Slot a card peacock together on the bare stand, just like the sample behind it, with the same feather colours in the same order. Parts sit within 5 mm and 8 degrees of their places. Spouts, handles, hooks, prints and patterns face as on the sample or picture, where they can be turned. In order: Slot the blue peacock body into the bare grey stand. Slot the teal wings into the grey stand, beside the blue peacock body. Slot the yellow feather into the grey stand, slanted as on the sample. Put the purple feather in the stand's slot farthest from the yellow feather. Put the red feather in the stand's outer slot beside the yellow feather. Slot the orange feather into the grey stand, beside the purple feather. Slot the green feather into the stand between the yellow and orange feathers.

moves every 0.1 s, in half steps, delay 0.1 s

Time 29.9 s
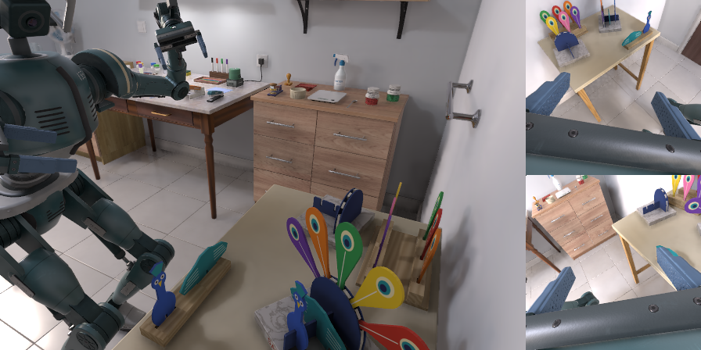C528 R425555373567538563565509425110e357602332 L451538491536554424407525473110e422574569

hold
B502502498
B507505492
B514511484
B521516476
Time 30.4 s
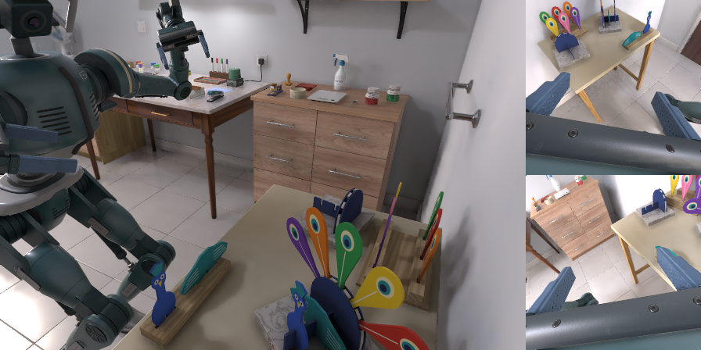C528 R426555373569538562564509423110e358602334 L455538490534554423406525476110e428574569

B528521468
B534524462
B538528457
B542530453
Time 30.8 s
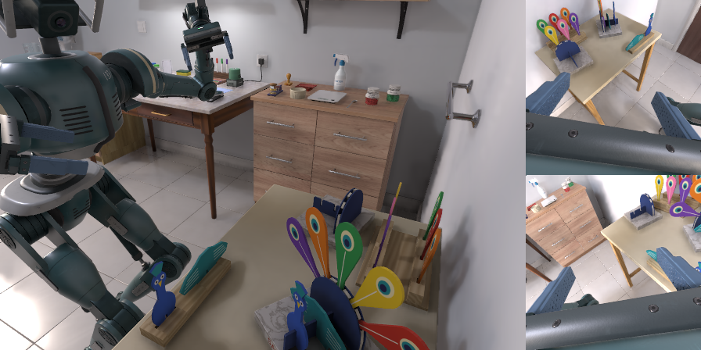C528 R434555372575538554554509417110e361602341 L476538485525554420404525486110e458574566

B545532450
B546533448
B546533448
B546532449
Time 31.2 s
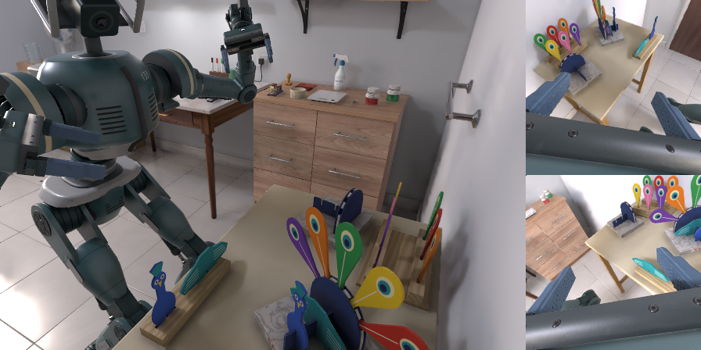C528 R444555369583538541540509409110e367602350 L504538474512554417403525502110e498574557

B544531451
B541530454
B537527458
B532523464
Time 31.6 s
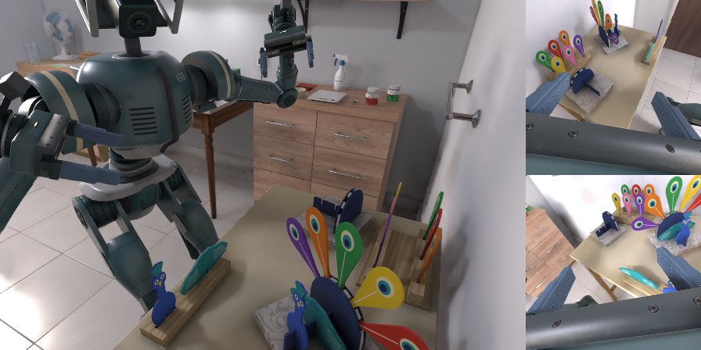C528 R453555365588538529527509404110e374602357 L527539461500554416404525516110e534574544

B526519471
B519514478
B512509485
B505504493
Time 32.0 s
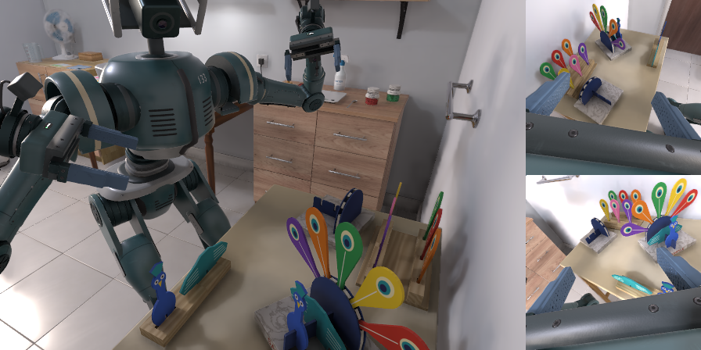C528 R457555363590538523520510403110e377602360 L538539453494554416406524522110e548574536

hold
hold
L491506488500500500460 B500500500
L485516471500500500460
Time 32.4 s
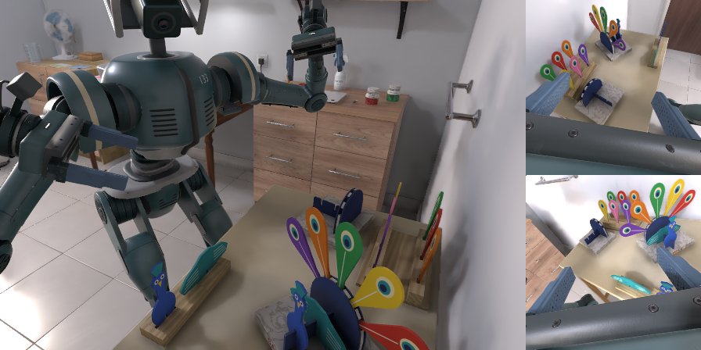C528 R456555362590538522520509402110e378602360 L537539451494554416406525523108e551574534

L478528449501502503460
L470540430501502503460
L468550418502504505460e510472497
L469554414502506507460e523492460
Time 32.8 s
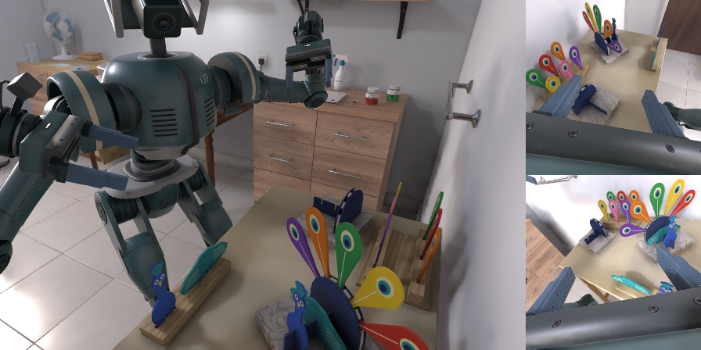C528 R457555362590538522520509402110e378602360 L531548437490555417406522525072e552569535

L473556411502506507464e534520425
L473558411502508505500e531536409
L470556413504508506500e524542400
L466556411504506508500
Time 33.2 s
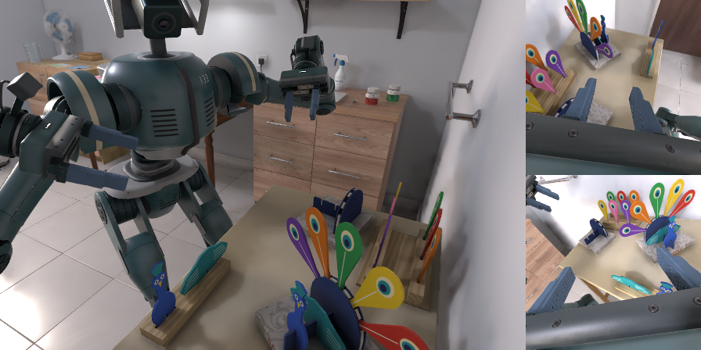C528 R457555362590538522520509402110e378602360 L525560418483556419407517531036e558575516

L464554410502506507500
L462552412502506505500
L457548412504506506500
L451544412504506508500
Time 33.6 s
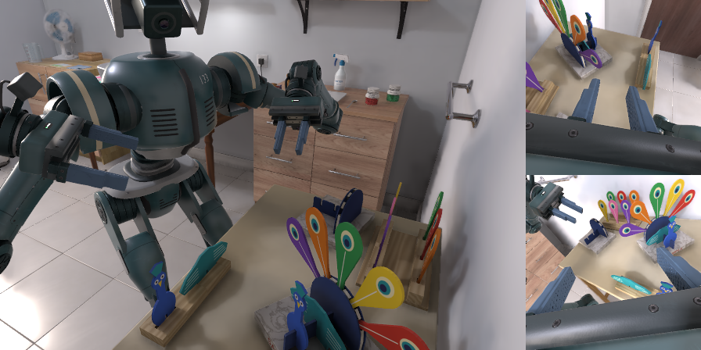C528 R457555362590538522520509402110e378602360 L517571399476557421407511536036e558584495

L447540413502506507500
L442536415502506505500
L434532418504506506500
L429526421504506508500
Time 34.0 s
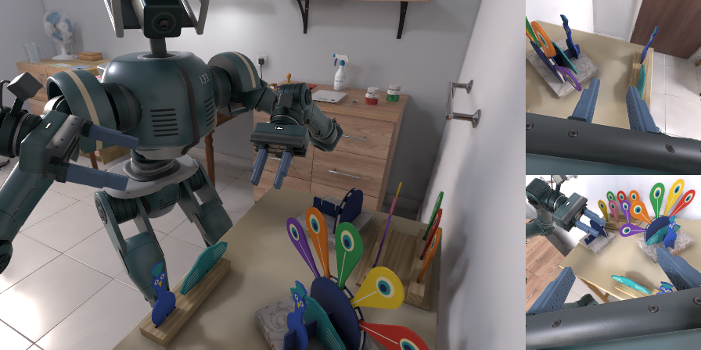C528 R457555362590538522520509402110e378602360 L504579380469558424409506541036e553589475

L423520425502506507500
L418516428502506505500
L414512432503506503500
L413512436501504503500
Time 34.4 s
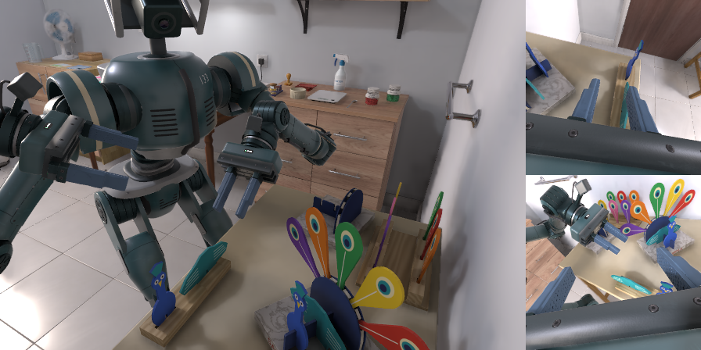C528 R457555362590538522520509402110e378602360 L488583366464558427411501545036e546590461

L416514438
L425518443
L447520459
L469518474
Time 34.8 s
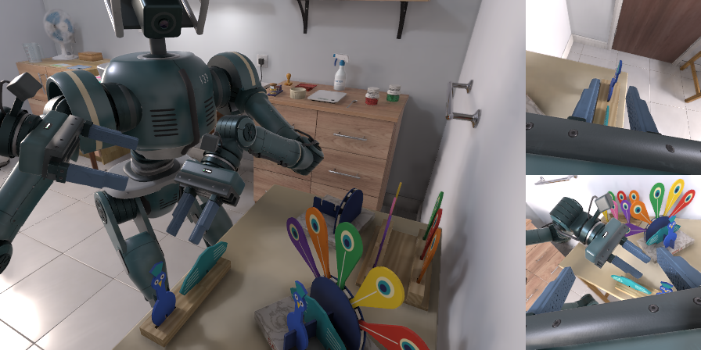C528 R457555362590538522520509402110e378602360 L470587353463558427411501546036e533590444

L488512487
hold
hold
hold
L496508492
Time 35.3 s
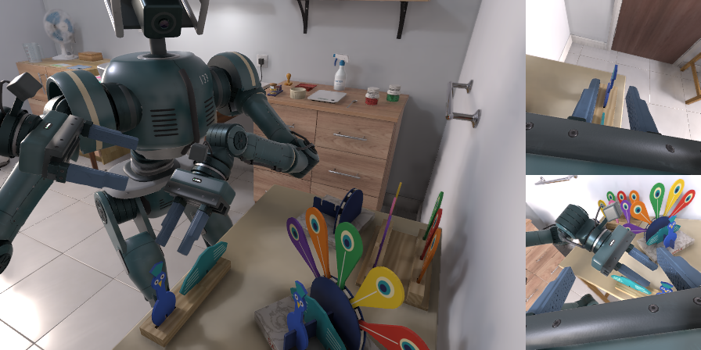C528 R457555362590538522520509402110e378602360 L469588351463558427411501546036e531591443

L491520484
L486534474
L483542466
L483544466
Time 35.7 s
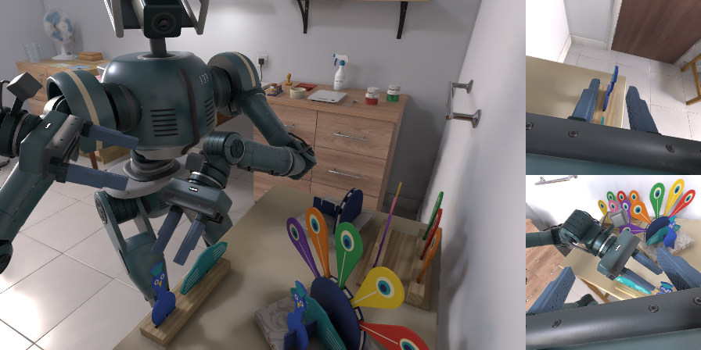C528 R457555362590538522520509402110e378602360 L467594347463558427411501546036e527592442

L485538471
L489528479
L493520485
L497512490
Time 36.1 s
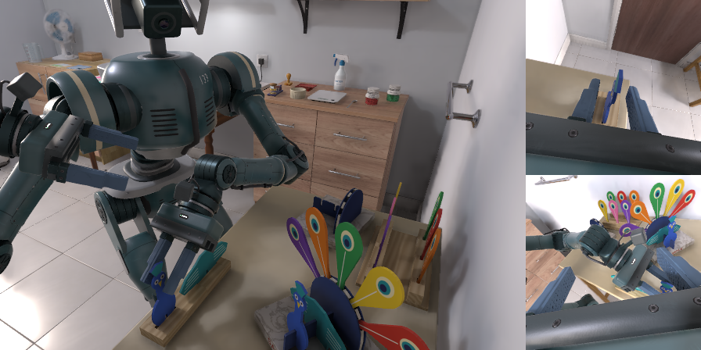C528 R457555362590538522520509402110e378602360 L464601341463558427411501546036e523594440

L498506495
hold
hold
L500500500500500500464
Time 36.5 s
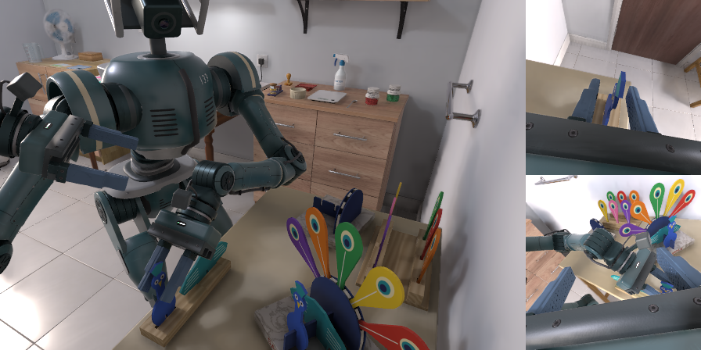C528 R457555362590538522520509402110e378602360 L463603340463558427411501546036e523594440

hold
hold
hold
hold
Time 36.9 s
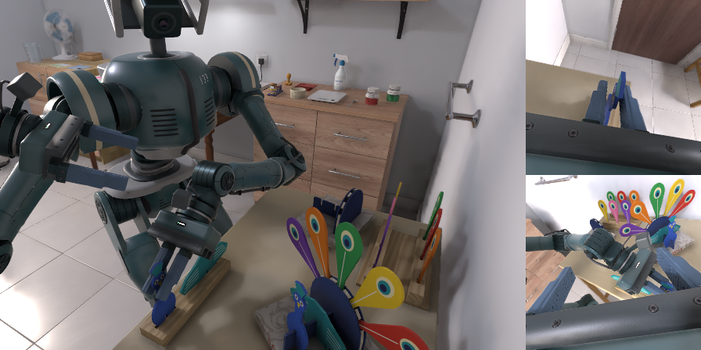C528 R457555362590538522520509402110e378602360 L463603340463558427411501546008e523594440

hold
hold
hold
L500494500
L499488502
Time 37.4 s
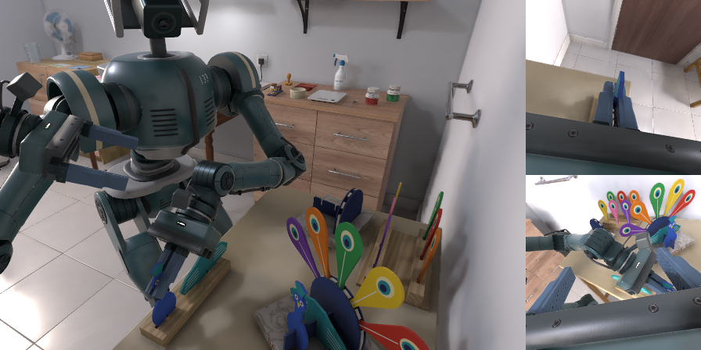C528 R457555362590538522520509402110e378602360 L463603340463558427411501546004e523594440

L505476504
L516468510
L538468524
L558474538
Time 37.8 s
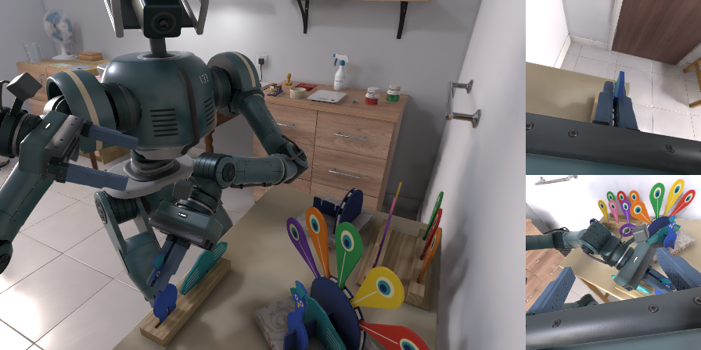C528 R457555362590538522520509402110e378602360 L466597342463557427411501546004e527592441

L573478550
L579480558500502500500
L579482563500504500500
L577486564502508501500
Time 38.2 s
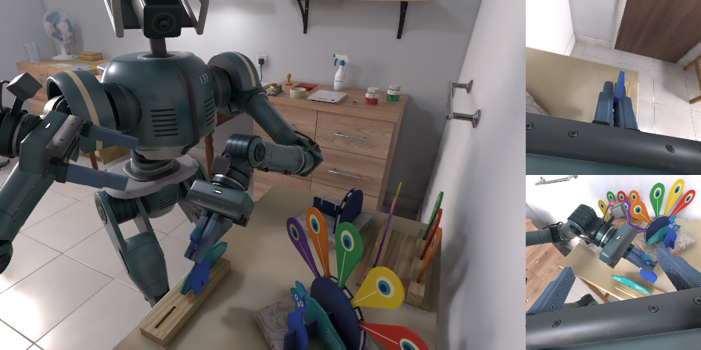C528 R457555362590538522520510402110e378602360 L482592353462557427412501547004e540592453

L574488565502510501500
L573488567500510500500
L572490571500510500500e538502578
L571492573502510501500
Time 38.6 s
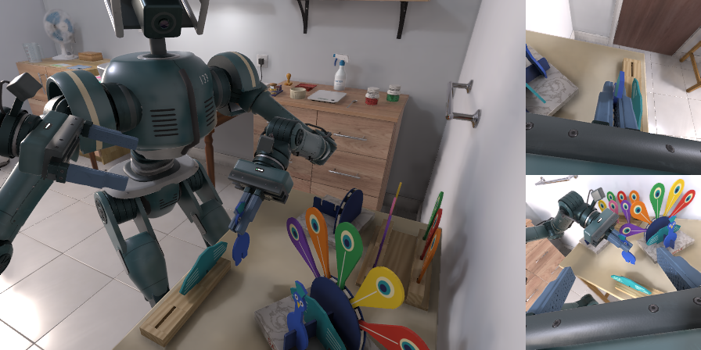C528 R457555362590538522520510402110e378603360 L498589368458558430415501552004e550591470

L570492572502510501500
L570492572500510500500
L569492574500510500500
L567494578502510501500
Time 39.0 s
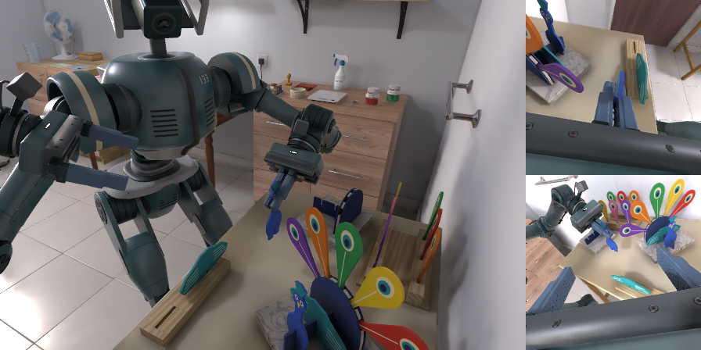C528 R457555362590538522520509402110e378602360 L514587385453558434419501558004e555589488

L565496579502510501500
L563496578500508500500
L562498580499506502500
L560500581
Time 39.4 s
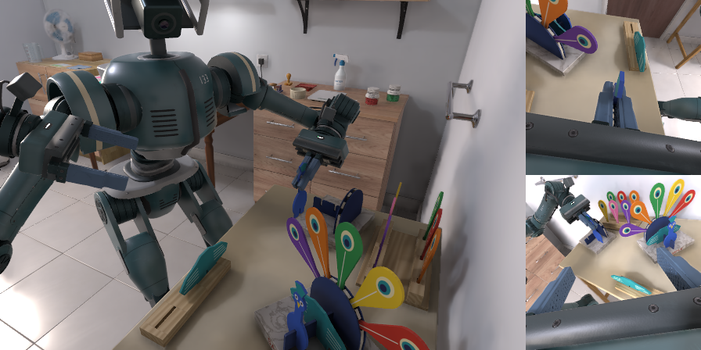C528 R457555362590538522520510402110e378602360 L528586402448558437423500563004e556586507

L557502578
L551506572
L536510553
L521510531
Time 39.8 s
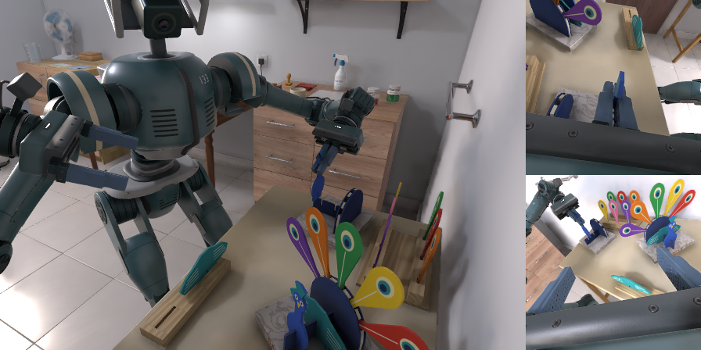C528 R457555362590538522520510402110e378602360 L540587419448558438423500564004e554582523

L510508514
hold
hold
hold
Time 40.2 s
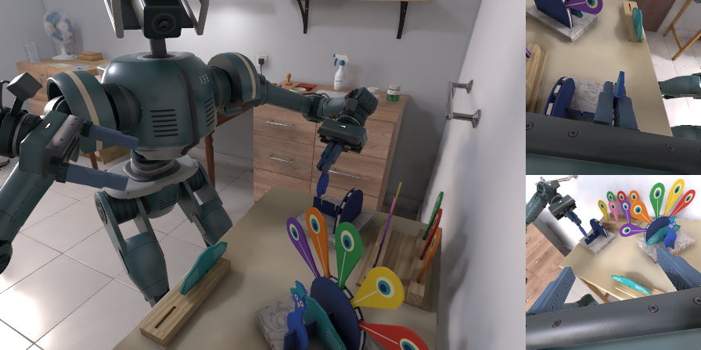C528 R457555362590538522520510402110e378602360 L541588422447558438423499564004e553581525

L501502498
L501506496
L502510494
L503510497
L503510499
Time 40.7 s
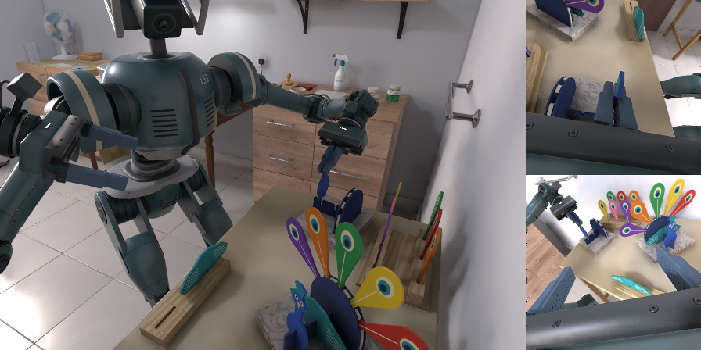C528 R457555362590538522520509402110e378602360 L542590421447558438423499564004e553582524

L500512500
L500512500
L500510500
L500510500
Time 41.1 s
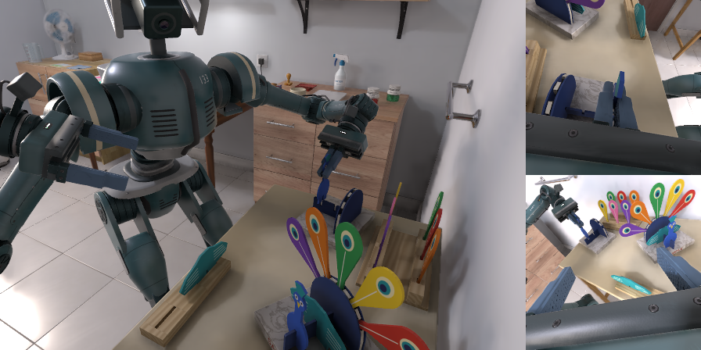C528 R457555362590538522520509402110e378602360 L542593421447558438423499564004e553583524

L500512500
L500512500
L500510500
L500510500
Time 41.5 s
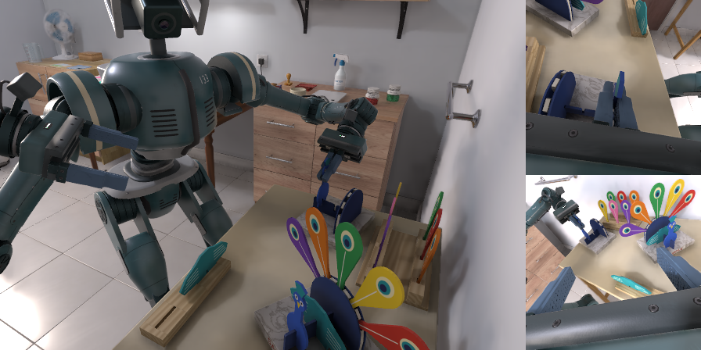C528 R457555362590538522520509402110e378602360 L542595421447558438423499564004e552583525

L500512500
L500512500
L500510500
L500510500
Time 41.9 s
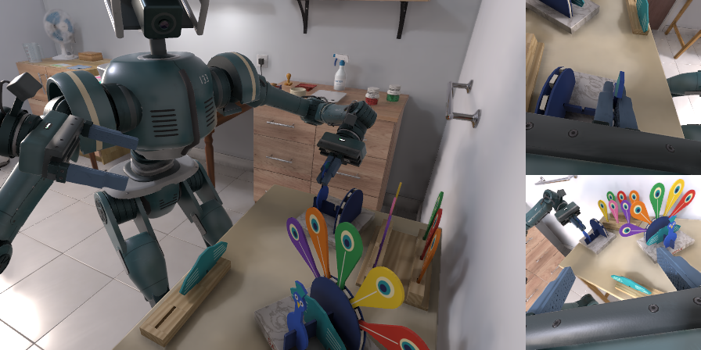C528 R457555362590538522520509402110e378602360 L542598421447558438423499564004e552584525

L501512498
L501512498
L500510500
L500510500
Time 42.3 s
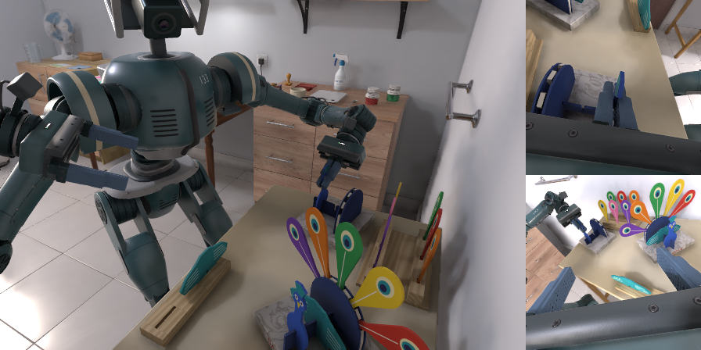C528 R457555362590538522520509402110e378602360 L542600421447558438423499564004e551585525

L500512500
L500512500
hold
hold
L501502498500500500500
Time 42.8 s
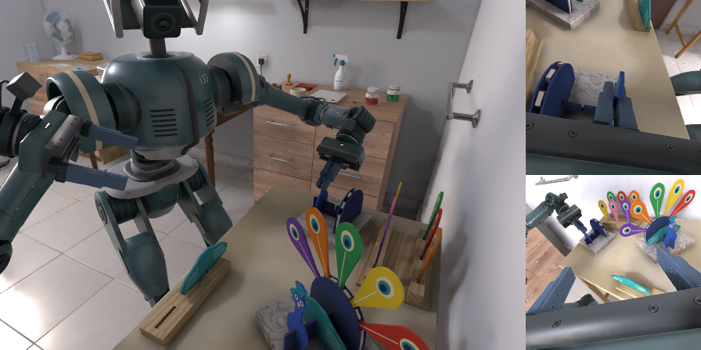C528 R456555362590538522520509402110e378602360 L542600421447558438423500564004e551585526

hold
hold
hold
L500500500500500500500
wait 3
L500500500500500500512
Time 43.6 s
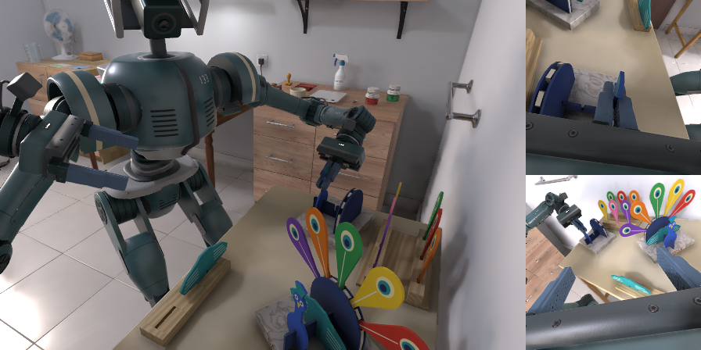C528 R457555362590538522520509402110e378602360 L542600421447558438423499564004e551585526

hold
hold
hold
L500498500500500500506
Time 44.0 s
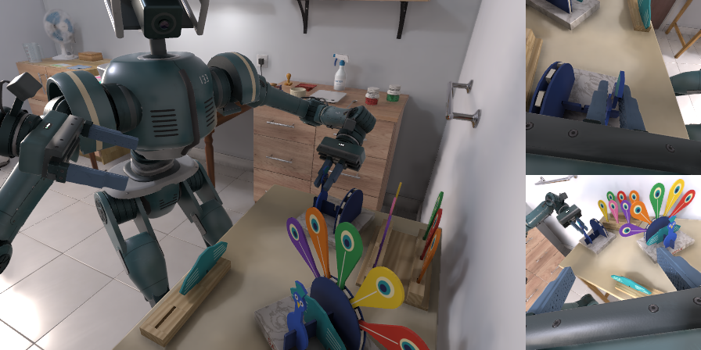C528 R457555362590538522520509402110e378602360 L542600421447558438423499564016e551585526

L497494497
L492482493
L485462484
L478446473501500498514
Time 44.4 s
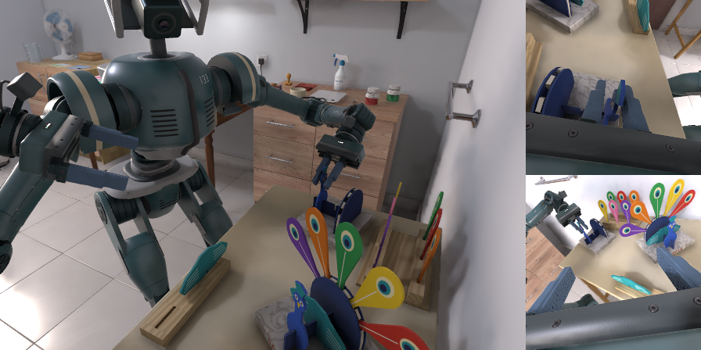C528 R457555362590538522520509402110e378602360 L540596419447558438423499564022e552585523

L468438454
L461440439
L454454428499498502500
L447470423499494502500
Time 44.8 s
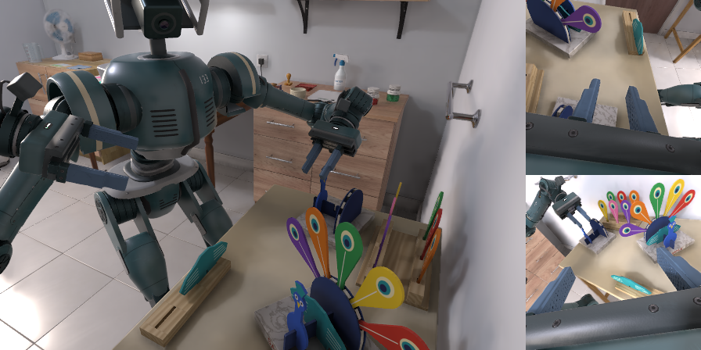C528 R457555362590538522520509402110e378602360 L532584406448558438423500564036e557585508

L441484423500490500500
L433496427498488499500
L428510435498488499500
L423522442500488500500
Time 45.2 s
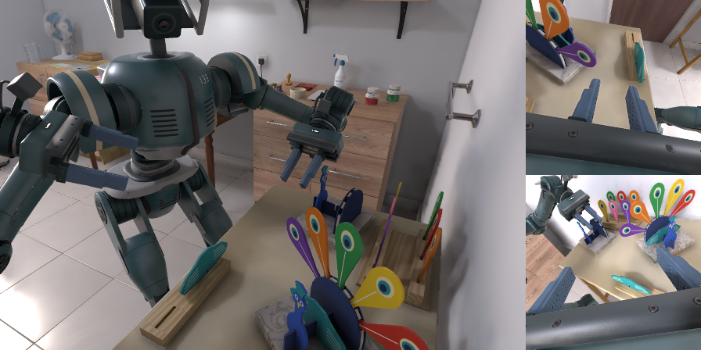C528 R457555362590538522520509402110e378602360 L517582390453558433418500557036e557586491

L419532454499488502500
L417538464497488501500
L417544472498488499500
L416548480500488500500
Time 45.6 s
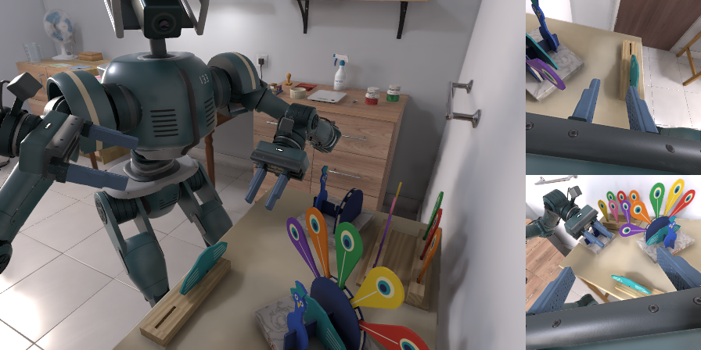C528 R457555362590538522520509402110e378602360 L499590381459557429413500550036e552592480

L421550488500492500500
L432548494500496500500
L455538496
L475524497
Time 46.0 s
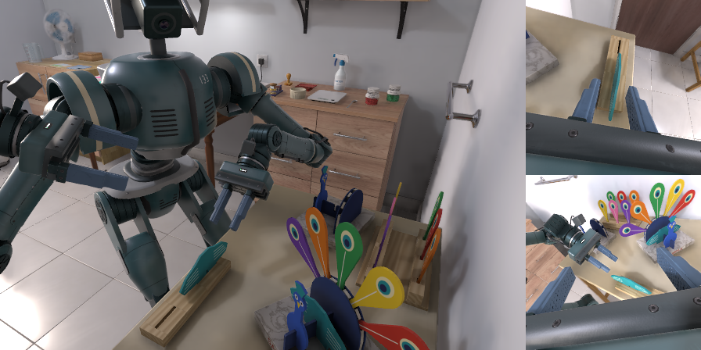C528 R457555362590538522520509402110e378602360 L484600379462557427411500546036e545600474

L490512498
L498504499
hold
hold
L498510495
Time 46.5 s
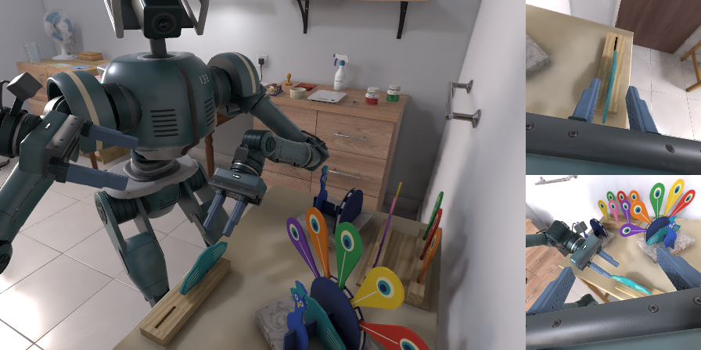C528 R457555362590538522520509402110e378602360 L483602379462557427411500546036e545601474

L495520490
L493530485
L490536479
L492536480
